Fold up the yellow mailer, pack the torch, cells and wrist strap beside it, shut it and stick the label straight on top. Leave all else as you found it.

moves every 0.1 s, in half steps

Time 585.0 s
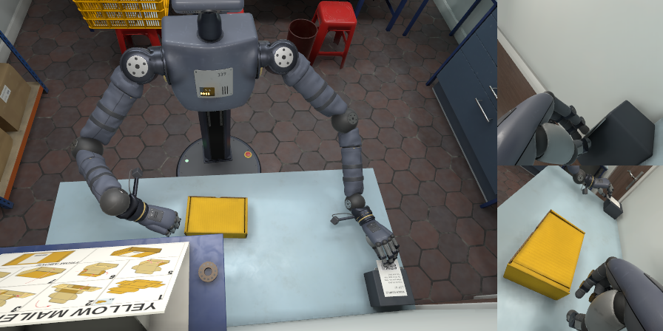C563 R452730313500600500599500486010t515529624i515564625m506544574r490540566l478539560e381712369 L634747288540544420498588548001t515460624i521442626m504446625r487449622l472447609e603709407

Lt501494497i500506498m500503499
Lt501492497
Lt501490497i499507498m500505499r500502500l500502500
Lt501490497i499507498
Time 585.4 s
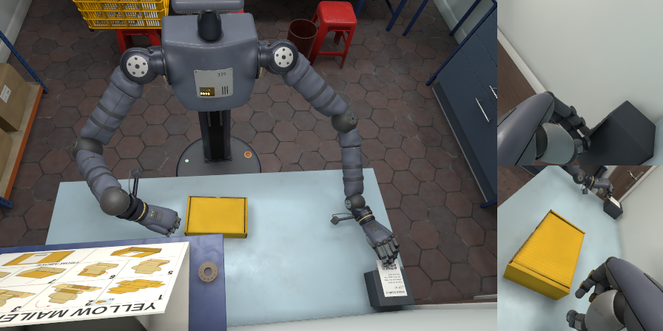C563 R452730313500600500599500486010t515529624i515564625m506544574r490540566l478539560e381712369 L634746288540544420498588547000t515459624i521444626m504446626r487451622l472449609e603709407

L500496500t501489496i499508498m501505498
L502482499t501488495i500508497m501506497r500502499
L502466499t501486495i500509497r501503499
L500454500
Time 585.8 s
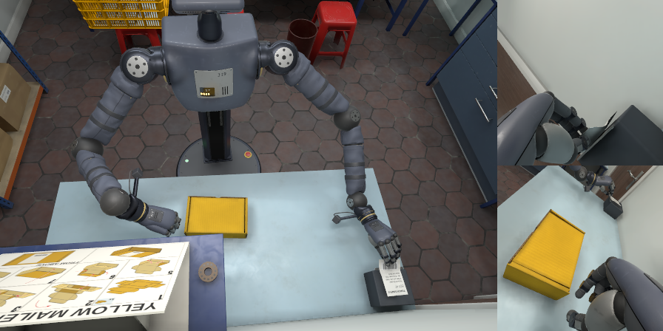C563 R452731313500600500599500486010t515529624i515564625m506544574r490540566l478539560e381712369 L634741288540545420498588548000t515457623i522445626m504448625r488452622l472450609e605707408

L498450501t501487495i499508497
L498444501t501491497i499507497m500504498r500500499
L494440501e521470518
L479448507e519472519
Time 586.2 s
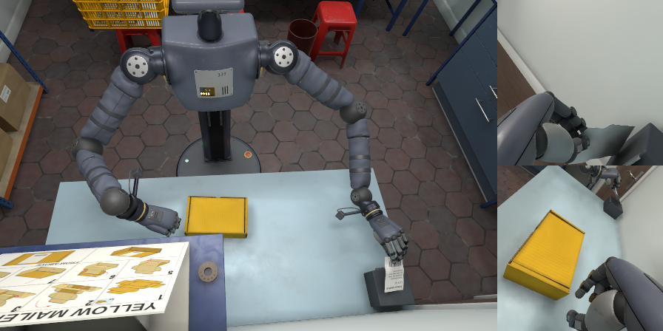C563 R452730313500600500599500486010t515529624i515564625m506544574r490540566l478539560e381712369 L633729288540544420498588548000t515457624i521445625m504448625r488453621l472450609e609702412

L459460513
L433476520
L417486524
L408492527498502501500
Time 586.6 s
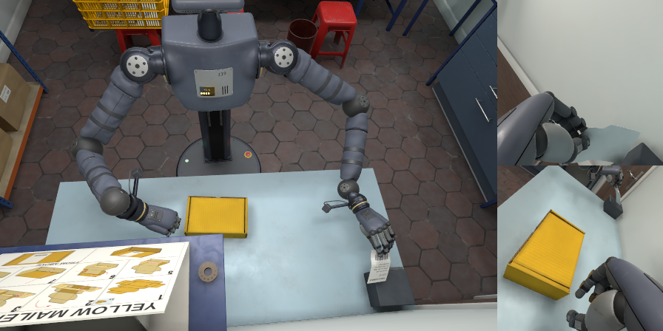C563 R452730313500600500599500486010t515529624i515564625m506544574r490540566l478539560e381712369 L617724293540545420497588548000t515457624i521445625m504448625r488453621l472450609e612699418

L406494527t501490496
L404496528t501488495i499508497m500505498e500504504
L404496528t501486494i499509496m500505497e498504496
L404496528500502500500
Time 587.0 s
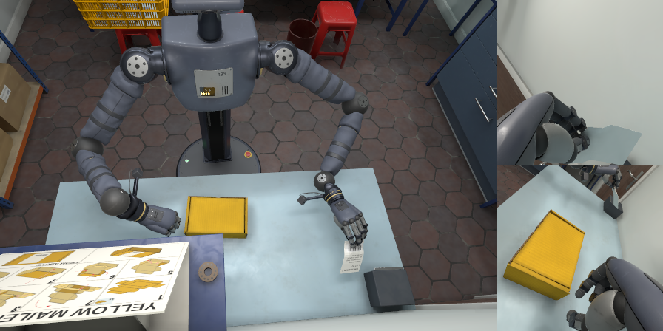C563 R452731313500600500599500486010t515529624i515564625m506544574r490540566l478539560e381712369 L599723299540544420497588547000t515457623i521445625m504448625r488453621l472450609e612700419

L403496527m501506497
L408496527t501487495
L408498527500502500500t501491497i499508498m501505498
L410500527t501492497i499507498
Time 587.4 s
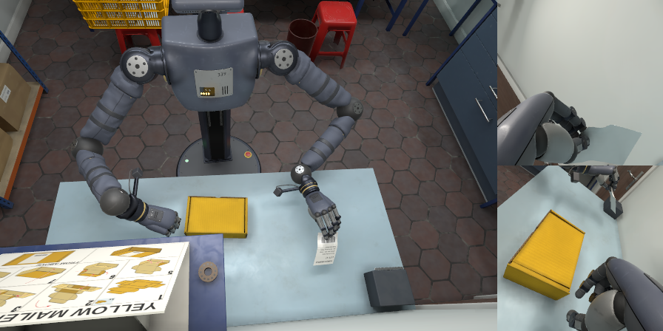C563 R452730313500600500599500486010t515529624i515564625m506544574r490540566l478539560e381712369 L575723305538544419498588547000t515457624i521445626m504448625r488453621l472450609e609706417

L412500526m500504498e477528478
L413500524e472530474
L413500524500502500500e466536475
L414502525e463538477
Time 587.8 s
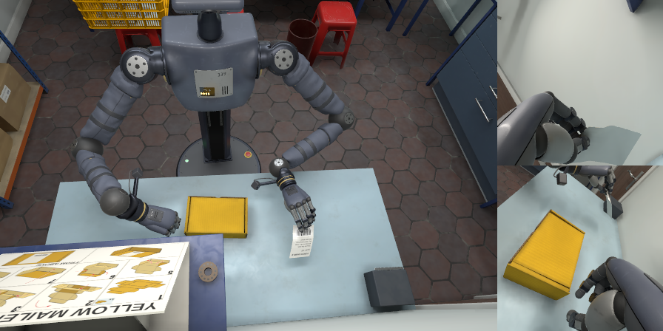C563 R452730313500600500599500486010t515529624i515564625m506544574r490540566l478539560e381712369 L556723311538545419499588548000t515457624i520445626m504448625r488453621l472450609e602713412

L417502526e459538474
L416504525e455540474
L416504525499502498500e450540474
L416504525e447538476
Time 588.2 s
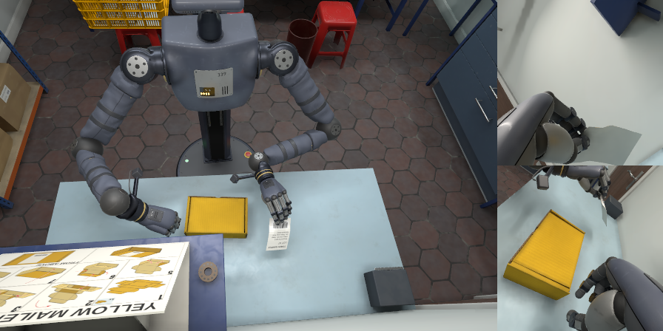C563 R452731313500600500599500486010t515529624i515564625m506544574r490540566l478539560e381712369 L537724317538544418499588547000t515457624i520445626m504448625r488453621l472450609e592722407

L417502524e442538476
L417502526e439536478
L417504526500502500500e437534479
L416504525e433532481
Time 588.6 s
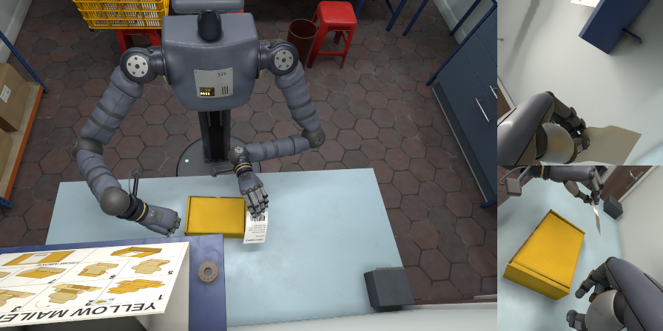C563 R452730313500600500599500486010t515529624i515564625m506544574r490540566l478539560e381712369 L521724322537544418500588547000t515457624i520445626m504448625r488453621l472450609e579730402

L417502524e430530483
L417502524e428526484
L417502526t500492497e425524488
L417502526501502502500e425520490
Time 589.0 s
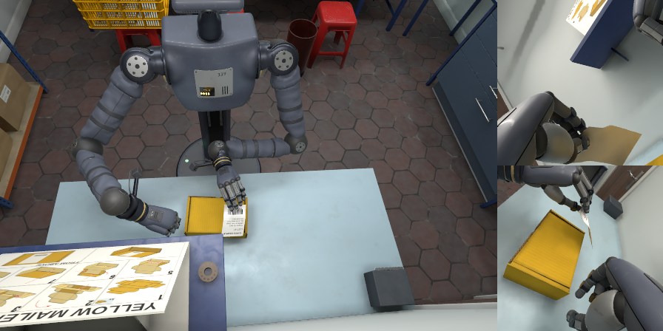C563 R452730313500600500599500486010t515529624i515564625m506544574r490540566l478539560e381712369 L502725327537544418500588547000t515457624i520445626m504448625r488453621l472450609e563736398

L416504525e426518492
L417502524e422514494
L428502522e433510497
L459502513
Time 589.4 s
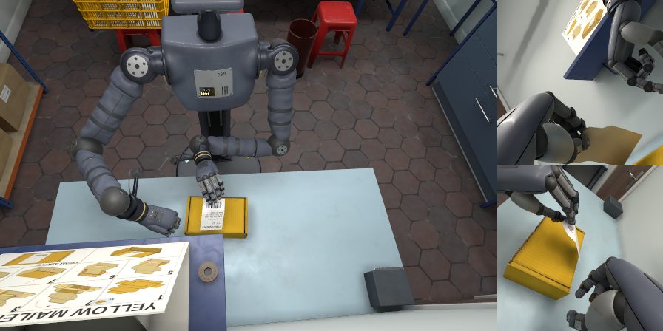C563 R451731313500600500599500486010t515529624i515564625m506544574r490540566l478539560e381712369 L483725333536544418500588547000t515457624i520445626m504448625r488453621l472450609e546739397

hold
hold
hold
hold
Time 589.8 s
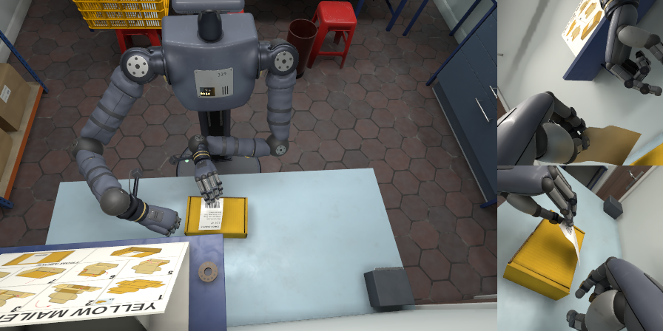C563 R452730313500600500599500486010t515529624i515564625m506544574r490540566l478539560e381712369 L483726333536545418500588548000t515457624i520445626m504448625r488453621l472450609e545740397

L496504502501504488500
L494508501500508479500
L496510500499510478500
L496512500501510477500
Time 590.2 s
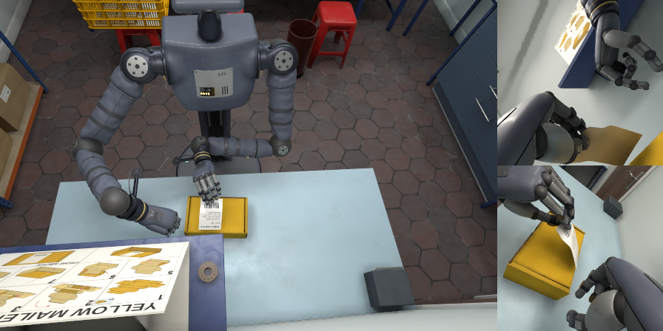C563 R452730313500600500599500486010t515529624i515564625m506544574r490540566l478539560e381712369 L482727333537539416515587547000t515457624i520445626m504448625r488453621l472450609e547739396

L494512501501510477500
L495510503500510479500
L498506501500506487500
hold
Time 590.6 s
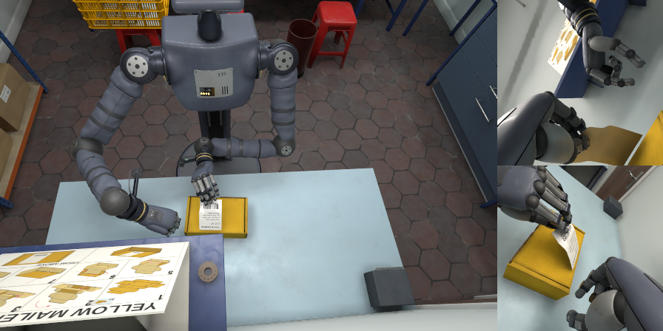C563 R452730313500600500599500486010t515529624i515564625m506544574r490540566l478539560e381712369 L481729333538535414528584546000t515457624i520445626m504448625r488453621l472450609e551738395

hold
L499512503
L499522507
L501526511e501502506
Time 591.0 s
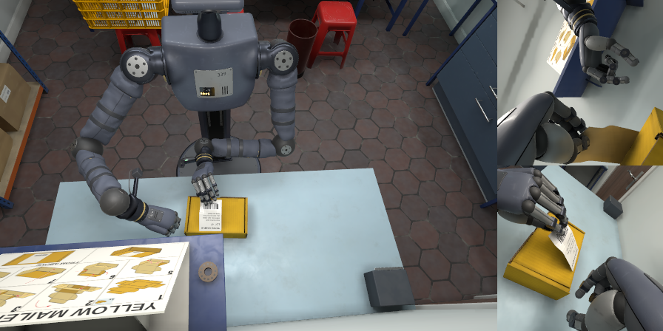C563 R452730313500600500599500486010t515529624i515564625m506544574r490540566l478539560e381712369 L481732334537535414528584546000t515457624i520445626m504448625r488453621l472450609e551738396

L500524513
L500524513t499492497m501505497
R504502500 L500526513
R535508502500496500500 L500526513
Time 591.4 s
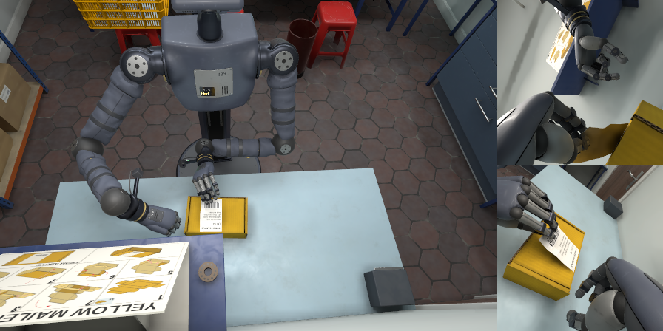C563 R452731313500600500599500486010t515529624i515564625m506544574r490540566l478539560e381712369 L481737336537535414529584546000t515457624i520445626m504449625r488453621l472450609e551739398

R565514504500492500500 L500526513
R581518502500490500500 L503526510
R581518502500490500500 L502526508
R575520505499492498500 L500516504
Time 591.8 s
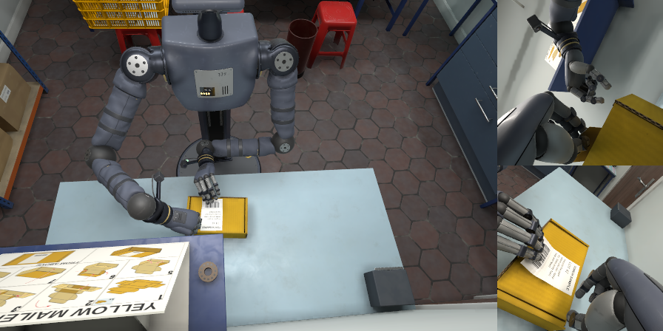C563 R470735314500600500600500494010t515529624i515564625m506544574r490540566l478539560e392715363 L482743339538535414528584546000t515458624i520445626m505449625r488453621l472450609e551741401

R569520506499494498500
R560522507500496500500
R551524507
R537526505
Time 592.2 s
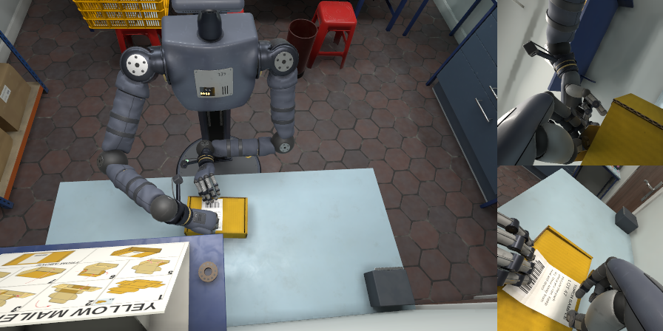C563 R482740316500600500600500496010t515529624i515564625m506544574r490540566l478539560e401718361 L482743339537535414528584546000t515458624i520445626m505449625r488453621l472450609e551741401

R520524503 L498500501
R508524502
R501524502
R498514501
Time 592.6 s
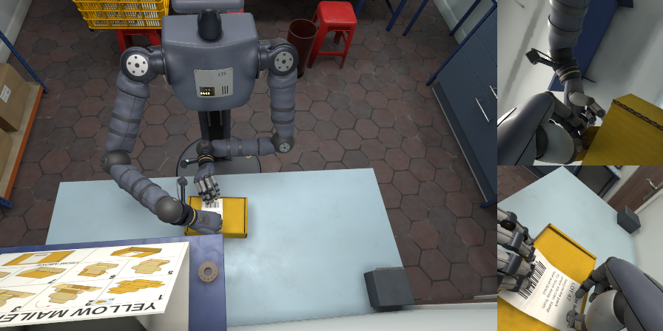C563 R484744316500600500600500496010t515529624i515564625m506544574r490540566l478539560e403720362 L481743339538535414528584546000t515458624i520445626m505449625r488453621l472450609e551741401

hold
Rt500501500 Lt500490497i500508497
Rt500505499i501496499m500500499r500500498l501500499 Lt500492497i500507497m500504498
R498508501t500508498i501494498m500500497r500500497l501500497 Lt500494498i500505498m500503499
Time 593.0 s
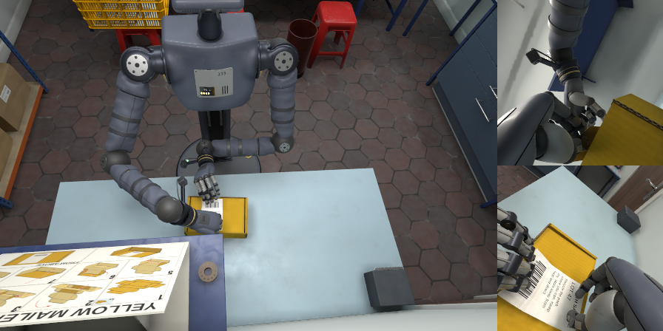C563 R484744316500600500600500496009t515529624i515563625m506544574r490540566l479539560e403720362 L481743339537535414528584546000t515458624i521445625m505449625r488453621l472450609e551741401

R499498503i501494499 Lt500498499i500502499m500501499
R499486507m500500497r500500497l501500497 Lt500501500i500499500m500499500r500499500l500499500
R500484521t500494502i499506502m500500502r500500502l500500502 Lt500502500i499497500m500498500r500497500l500497500
R501492527r500500502l500500502 Lt500503500i499496500m500496500r500496500l500496500
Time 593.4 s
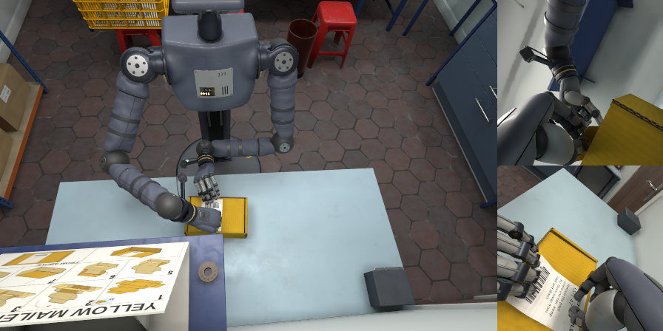C563 R484742319500600500600500496005t515533624i516561625m507544572r490540564l479539558e402720362 L481743339537535414528584546000t515460624i520443625m504447625r488451621l472448609e551741401

R500498516 Lt500504500i500495500m500495500r500495500l500495500
Rt500498500m500500501r500500501l500500501 Lt500509500i500495500m500492500r500491500l500492500
Rr500500501 Lt500510500i501496500r500492500l500490500
Lt500510500m500495500r500491501
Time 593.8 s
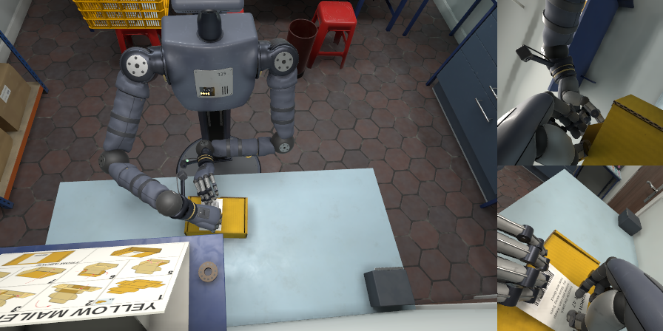C563 R484742320500600500600500496010t515529624i515564625m507544574r490540566l479539559e401720363 L481743339537535414528584546011t515464623i521438625m504439625r488442621l472438609e551741401

Lt500510501m500498501
R500500504 Lt500510502
R501504506 L503504501t501510502i500501500
R500514504 L503502501t501510502
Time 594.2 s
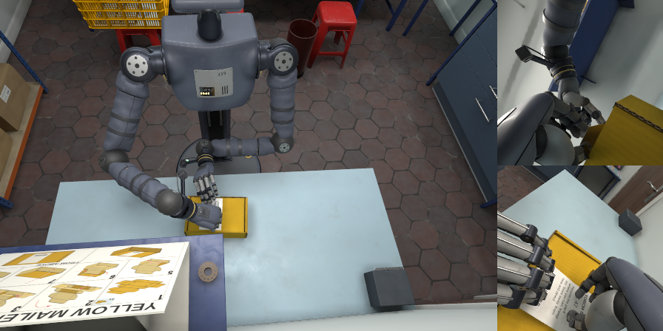C563 R484743321500600500600500496010t515529624i515564625m507544574r490540566l479539559e401720363 L481742339537535414528584546014t515467623i521438625m504438626r488437621l472436609e551741401

R500524504 L504498500t501510502
R499520503 L503496501t500510502
R499516503 L503494501
L502494499
